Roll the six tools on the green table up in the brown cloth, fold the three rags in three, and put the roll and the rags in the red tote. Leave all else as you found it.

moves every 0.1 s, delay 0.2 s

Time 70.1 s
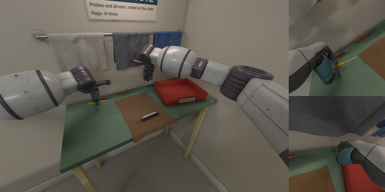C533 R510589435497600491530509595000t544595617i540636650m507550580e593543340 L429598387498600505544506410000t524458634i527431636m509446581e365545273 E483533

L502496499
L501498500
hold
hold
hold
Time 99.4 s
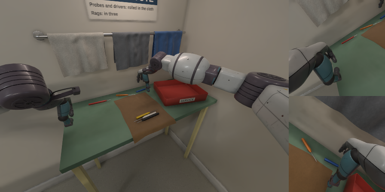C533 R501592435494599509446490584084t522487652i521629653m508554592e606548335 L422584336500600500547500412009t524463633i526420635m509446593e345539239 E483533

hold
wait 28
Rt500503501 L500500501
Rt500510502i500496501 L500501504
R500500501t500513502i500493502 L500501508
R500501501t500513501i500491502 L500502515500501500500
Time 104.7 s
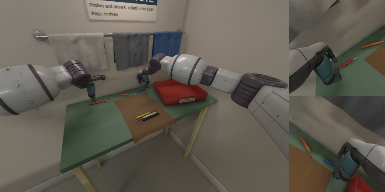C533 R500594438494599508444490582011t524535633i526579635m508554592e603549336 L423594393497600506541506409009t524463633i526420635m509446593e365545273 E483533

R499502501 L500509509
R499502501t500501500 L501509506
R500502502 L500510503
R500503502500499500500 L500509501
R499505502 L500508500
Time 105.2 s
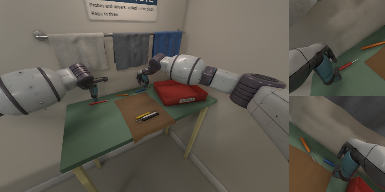C533 R499595438494599508444490582010t524536633i526580635m508554593e603549337 L423599397497600506541507409009t524463633i526420635m509446593e367548275 E483533

R499506502 L500506500
R499507502 L500505500
R499507502
R499508502 L500501500
R500507502
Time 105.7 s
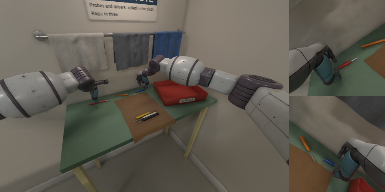C533 R499598439494599508443490582010t524536633i526580635m508554593e602551337 L423602397497600506541507409009t524463633i526420635m509446593e367549275 E483533

R500507502
R499506502
R499505501
R499503501
R500502500
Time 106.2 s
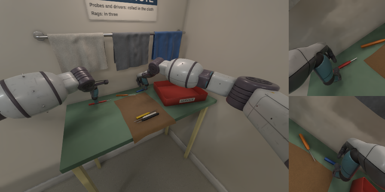C533 R499602440494599508443490582010t524536633i526580635m508554593e601552337 L423602397497600506541507409009t524463633i526420635m509446593e367549275 E483533

R500501500
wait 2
R500501500 L500501500
R500502500 L500502500
R500504500 L500504500
R500505500 L500505500e500499500
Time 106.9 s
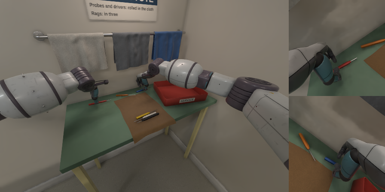C533 R499602440494599508443490582010t524536633i526580635m508554593e601553337 L423602397497600506541507409009t524463633i526420635m509446593e367549275 E483533

R500506500 L500506500
R500507500 L500506500
R500507499 L500507500
R500507499 L500507500
R500505500 L500505500
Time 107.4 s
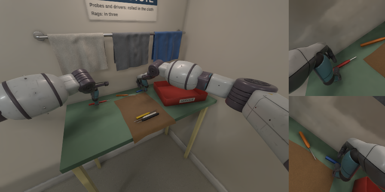C533 R499605441494599508443490582010t524536633i526580635m508554593e600554337 L423605397497600506541507409009t524463633i526420635m509446593e367550275 E483533

R500504500 L500504500
R500502500
L500501500
hold
hold
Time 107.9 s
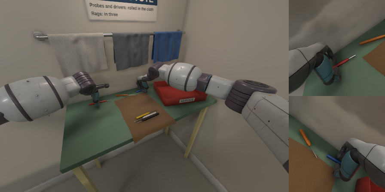C533 R499608440494599508443490582010t524536633i526580635m508554593e600555337 L423608397497600506541507409009t524463633i526420635m509446593e367551275 E483533

Rt500503500i500497500 Lt500497500i500504500
Rt500504500i501495500 Lt500496500i500505500
Rt500504500 Lt500496500i500505500
Rt500503500i501495500 Lt500497500i501505500
Rt500502500i500495500 Lt500497500i501505500
Rt500503500i500495500 Lt500497500i501505500
Rt500503500i500495500 Lt500496500i500505500
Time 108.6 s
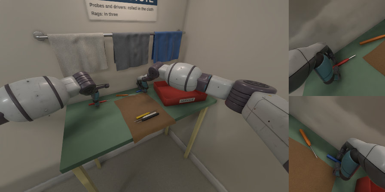C533 R499608440494599508443490582003t524541633i527574635m508554593e600555337 L423608397497600506541507409001t524459634i527427636m509446593e368551275 E483533

Rt500504500i501495500 Lt500501500i500501500
Rt500500499i500499499m500500499 Lt500499498i500502498m500500499
R500501500t500502498i500498498m500500497 L500501500t501497498i501503498m500500496
Rt500503498m500499496
Rt501504498i501496498m500500496 Lt501496499i501503499m500500496
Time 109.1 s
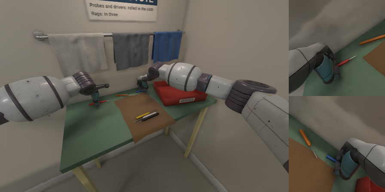C533 R499608440494599508443490582000t524542634i527570636m508554593e600555337 L423608397497600506541507409000t524458633i527431635m509446592e367551275 E483533

Rm500500496 Lm500500496
Rm500500496 Lm500500496
Rm500500496 Lt500496498m500500496
Rm500500496 L500500500
R500499500 Lm500499497
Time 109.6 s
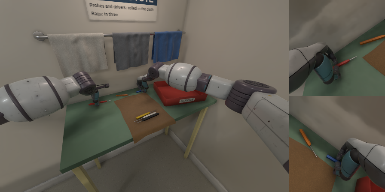C533 R499608440494599508443490582000t525543633i528570635m508554586e600555337 L423607397497600506541507409000t524457634i528431635m509446585e367551275 E483533

R500497500m500501497 L500498500
R500495500 L500496500
R500494500 L500494500
R500493500e501492501 L500493500
R501491499e501493501 L501491499
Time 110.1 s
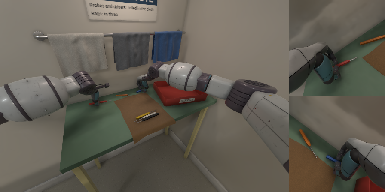C533 R499606440494599508443490582000t525543633i528569635m508555581e601555337 L423606397497600506541507409000t524457633i528431636m509445582e367551275 E483533

R502489498e503494500 L502489498
R502488496 L503486497
R503486495 L505486496e499491500
R503485496 L505486495e500490501
R502488496 L505488495e499492499
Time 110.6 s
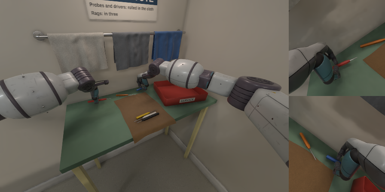C533 R499601439494599508443490582000t525543633i528569635m508555581e602551336 L424601396497600507541507409000t524457633i528431636m509445582e367548275 E483533

R501493497 L503492497
R500496499 L502496499
R500499500 L501499500
hold
hold
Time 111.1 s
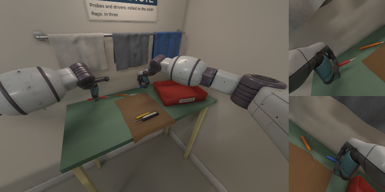C533 R500597438494599509443490582000t525543633i528569635m508555581e604550336 L426596394497600506541507409000t524457633i528431636m509445582e367546275 E483533

hold
L504500498
L509500496
L516499494500499499500
L523499491
L530499488500499499500
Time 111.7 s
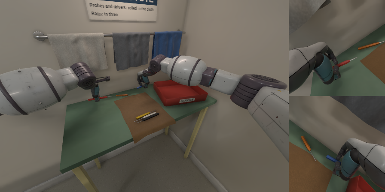C533 R500597438494599508443490582000t525543633i528569635m508555581e604550336 L428596393498600506541507409000t524457633i528431636m509445582e368546276 E483533

L533498487499499499500e509498510
L535498487499499498500e510497511
L536498486499499498500e511497512
L536499485499498498500
L536498486
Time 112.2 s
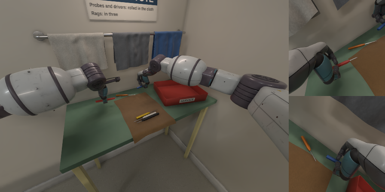C533 R500596438494599508443490582000t525543633i528569635m508555581e604550336 L444595387500600506543505410000t524457633i528431636m509445582e372546281 E483533

R500499500 L535499486500499499500
L536499486499499499500
L535499486499498498500e515499513
L536498486e517498514
L535498486499499499500e519499515
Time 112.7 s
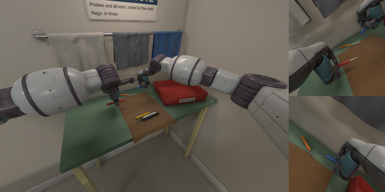C533 R500596438494599508443490582000t525543633i528569635m508555581e604549336 L463594379502600505545504411000t524457633i528431636m509445582e380546287 E483533

Rt500503500 L536499486499499498500t502497499i500504498m500500499e518502514
L536499487e519501514
L535499486499499498500e520502514
L535498486499498498500e522502515
L535499486e521502514
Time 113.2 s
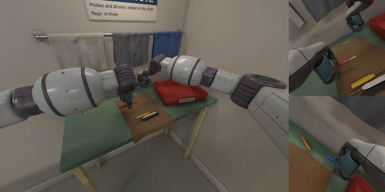C533 R500596438494599508443490582000t525543634i528569635m508555581e604550336 L482594372505600505547502412000t525457634i527431636m509445581e389547295 E483533

L533500487500499499500e522502513
L529502489e520503511
L524504491e518504510
L521506493e517504509
L516506495e512504506
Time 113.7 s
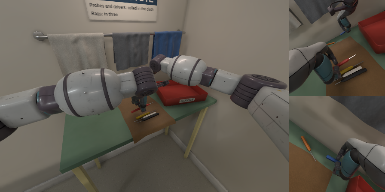C533 R500596438494599508443490582000t525543634i528569635m508555581e603550336 L498594365507600505549501413000t525457634i527431635m509445581e400549301 E483533

L512505496e509503504
L508504497e506502503
L505503499
hold
hold
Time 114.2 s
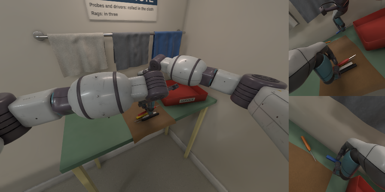C533 R500596438494599508443490582000t525543634i528569635m508555581e604550336 L505597363507600505549501413000t525457634i527431635m509445581e405550303 E483533

hold
L500501499
L500502499499500500500t500496498
L500504500499500501500
L500505500
L500507499499501502500
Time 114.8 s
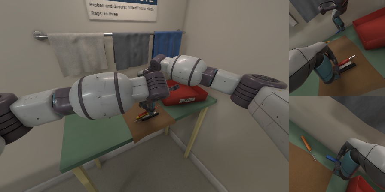C533 R500596438494599508443490582000t525543634i528569635m508555581e604549336 L505597362507600504549500413000t525457634i527431635m509445581e405550303 E483533

L500508499498501503500
L500508499498501503500
L500508499499501502500
L500507500499501502500
L500506500
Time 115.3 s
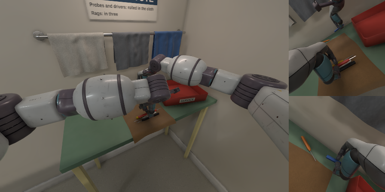C533 R500596438494599508443490582000t525543634i528569635m508555581e604549336 L505601362503600501548500412000t525457634i527431635m509445581e406551304 E483533

hold
L499502500500500501500
hold
hold
hold
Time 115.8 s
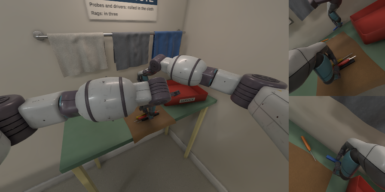C533 R500596438494599508443490582000t525543634i528569635m508555581e604549336 L505603362501600501547500412000t525457634i527431635m509445581e407552304 E483533

Lt500498499i500502499
Lt500499500i500501500
Lt500501500i500499500
hold
Lt500502500i500498500
Lt500504500i499494500m500501505
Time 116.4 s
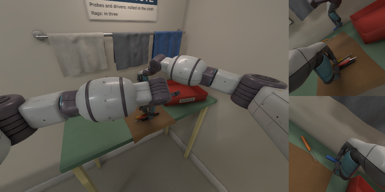C533 R500596438494599508443490582000t525543634i528569635m508555581e604549336 L505603362501600501547500412000t525458634i527431635m509445581e407552304 E483533

Lt500506500i499491500m500500507
Li499492500m500500508
Lt500502500m500500507
hold
hold
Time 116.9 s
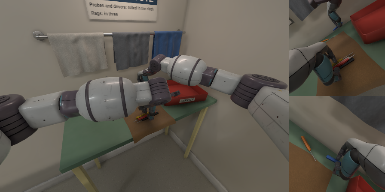C533 R500596438494599508443490582000t525543634i528569635m508555581e604549336 L505603362501600501547500412010t524464634i526421636m509446590e407552304 E483533

Lm500500501
hold
hold
hold
hold
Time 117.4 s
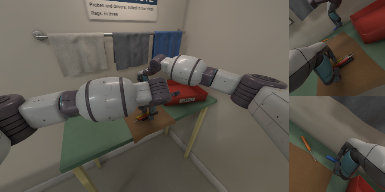C533 R500596438494599508443490582000t525543634i528569635m508555581e604549336 L505603362501600501547500412010t524464634i526420636m509446592e407552304 E483533

L500498500
L500495500
L500491499e499493500
L499488498e498490500
L494486496
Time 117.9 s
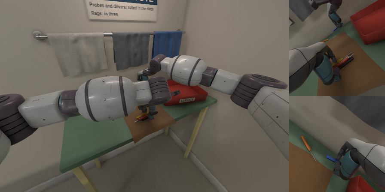C533 R500596438494599508443490582000t525543634i528569635m508555581e604550336 L505602362501600501547500412010t524464634i526420636m509446592e407551304 E483533

L487486492499501500500
L477487487499503500500
L469489481500503500500e466493482
L461492476500503500500e459493476
L458492474500504500500e455495471
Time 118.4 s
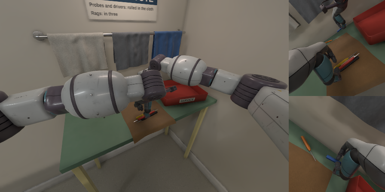C533 R500596438494599508443490582000t525543634i528569635m508555581e604550336 L496595356501600501545500411010t524464634i526420636m509446592e397547300 E483533

L456494473499504500500e453497467
L455493473499504500500e455496464
L455493473499504501500e457496462
L455493473499504501500e456495458
L455494473499504500500e458495454
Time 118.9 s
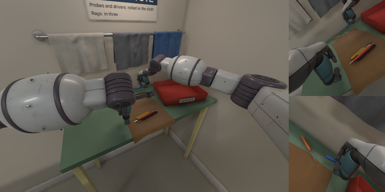C533 R500596438494599508443490582000t525543634i528569635m508555581e604550336 L476592344501600501539501408010t524464634i526420636m509446592e378545286 E483533

L456493473499504500500e461496452
L459493475499503500500e467496454
L464494478499503500500e471496456
L473496484
L482497489500501501500
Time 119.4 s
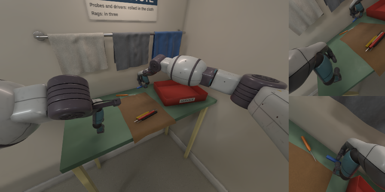C533 R500596438494599508443490582000t525543634i528569635m508555581e604550336 L452588329501600500532500405010t524464634i526420636m509446592e354543258 E483533

L491499494500501501500
hold
L499500500
hold
hold
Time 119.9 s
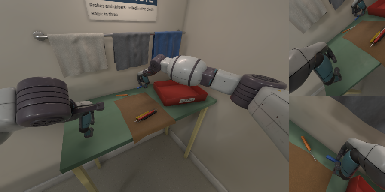C533 R500597438494599508443490582000t525543634i528569635m508555581e604550336 L447587326500600501530501405010t524464634i526420636m509446592e350543252 E483533

hold
R501500496
R501499490499501500500
R502499482499501499500
R502498476499501499500 L500500500
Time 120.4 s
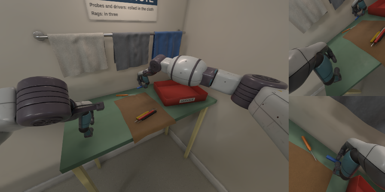C533 R500596436494600508444490582000t525543634i528569635m508555581e605550336 L447587326500600500531500405010t524464634i526420636m509446592e350543251 E483533

R503498469499501499500
R503497464498501499500
R503497462498501499500e519495491
R503498462498501499500e518494491
R503498462498502499500e517495491
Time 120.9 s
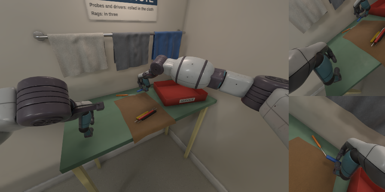C533 R501595420496600507445492583000t525543634i528569635m508555581e614549331 L447587326500600500531500405010t524464634i526420636m509446592e350543252 E483533

R503498463497502499500
R503497462497501499500
R503497463498501499500
R503498462498501499500
R503498462497501498500e512494493
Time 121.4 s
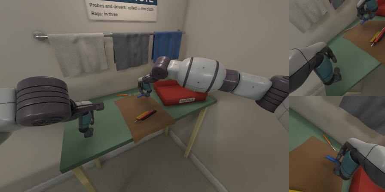C533 R503594400497600504448495585000t525543634i528569635m508555581e623548326 L447587326500600500531500405010t524464634i526420636m509446592e350543252 E483533

R503498462497501498500
R503497463
R502499465498501499500
R502500468498502499500
R502503472498501499500e506497496
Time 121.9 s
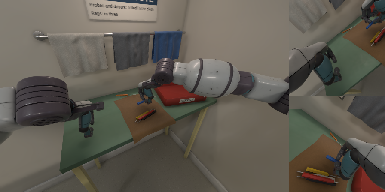C533 R504593380499600502449498586000t525543634i528569635m508555581e628546322 L447587326500600500531500405010t524464634i526420636m509446592e350542252 E483533

R501505476
R501507481
R500507485
R500506490
R500504494499500500500
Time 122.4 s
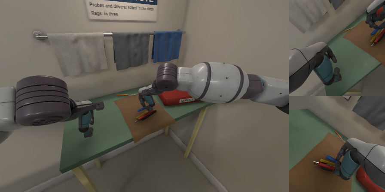C533 R505595368500600500450500587000t525543634i528569635m508555581e631547320 L447587326500600500531500405010t524464634i526420636m509446592e350542252 E483533

R500503497
hold
R500500499
hold
hold
hold
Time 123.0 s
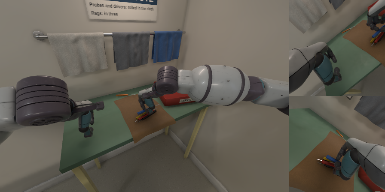C533 R505596366500600500450500587000t525543634i528569635m508555581e632547320 L447587326500600500531500405010t524464634i526420636m509446592e350542252 E483533

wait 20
R499501501500499500500
R499501502499497501500
R498502503499494501500
R497502504499492502500
R496504504498491502500
R497505504498492502500
R498506503499494502500
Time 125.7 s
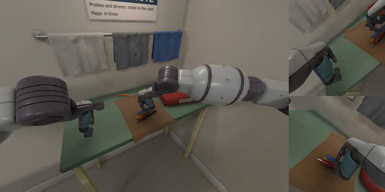C533 R504597368499600498442501582000t525543634i528569635m508555581e632548319 L447587326500600500531500405010t524464634i526420636m509446592e350542252 E483533

R499506502
R500505501500499501500
R500504500
R500503500
hold
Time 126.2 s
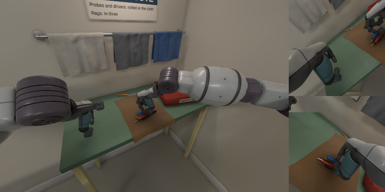C533 R503600369497600496437501577000t525543634i528569635m508555581e633549319 L447587326500600500531500405010t524464634i526420636m509446592e350542252 E483533

hold
hold
Rt500502499i500498499
Rt500501500i500499500
Rt500499500i500501500
hold
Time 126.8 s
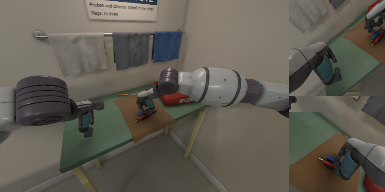C533 R503601369496600496437501577000t525543634i527570636m508555581e633550319 L447587326500600500531500405010t524464634i526420636m509446592e350542252 E483533

Rt500498500i500502500
Rt500498500i500502500
Rt500495500i499507500m500499505
Rt500493500i499509500m500500507
Rt500496500m500500508
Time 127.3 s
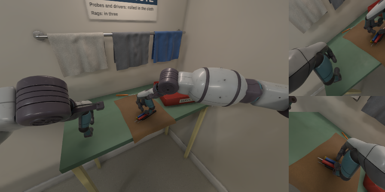C533 R503601369496600496437501577004t524540634i527574636m508554582e633550319 L447587326500600500531500405010t524464634i526420636m509446592e350542252 E483533

Rm500500506
Rm500500504
hold
Rm500500501
Rm500500501
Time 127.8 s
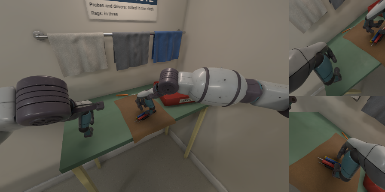C533 R503601369496600496437501577011t524536634i526581636m508554592e633550319 L447587326500600500531500405010t524464634i526420636m509446592e350542252 E483533

hold
hold
hold
R500499500
R500496500
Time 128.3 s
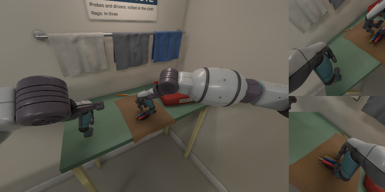C533 R503601369496600496437501577011t524536634i526581636m508554593e633550319 L447587326500600500531500405010t524464634i526420636m509446592e350542252 E483533

R500492500e501493500
R499489500
R497487503500501500500
R495488507500502500500
R490490513501505500500
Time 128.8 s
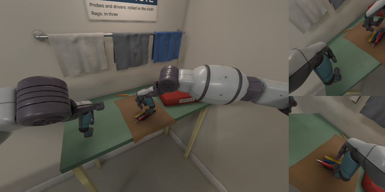C533 R502597369496600496437500578011t524536634i526581636m508554593e632547320 L447587326500600500531500405010t524464634i526420636m509446592e350543252 E483533

R485493520501508499500
R479496526502510499500
R475498531503512500500e468499521
R473499533503513500500e466498521
R474499534503513500500e464500520
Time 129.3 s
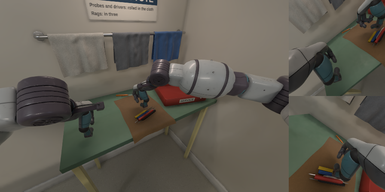C533 R495593378496600498447499585011t524536634i526581636m508554593e624547325 L447587326500600500531500405010t524464634i526420636m509446592e350542252 E483533

R473499533504513500500e462501519
R473499533504513499500e461501518
R473499534504513499500e459500517
R473500534504513500500e460500515
R474500533504513500500e458499514
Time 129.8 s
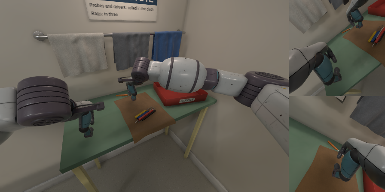C533 R480593398497600504470496595011t524536634i526581636m508554593e601547338 L447587326500600500531500405010t524464634i526420636m509446592e350543252 E483533

R475500533504512499500e458500512
R477501530503511500500e460501510
R480504526503509500500e467501507
R484507522503506500500
R488508518
